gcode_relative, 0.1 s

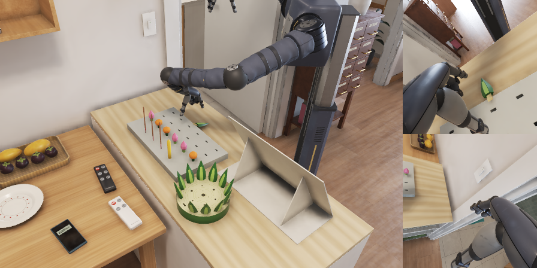R 402 -180 455, 0 0 -100, 100 0 0, 96, tips 15 -12 123, 21 106 124, 4 106 125, -13 107 122, -28 104 102. L 519 179 112, -1 1 -100, 78 63 0, 70, tips 15 11 123, 15 -105 124, 6 -43 74, -10 -41 66, -22 -40 59. Base. Camera 412 1485 959, 4 -80 -60, -100 -6 2

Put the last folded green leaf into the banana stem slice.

T2 G91 G1 X-0.8 Y-1.1 Z-0.8 A1.1 B0.4 C-2.4 S49.4
T2 M100 (index) 0.0 1.0 -0.7
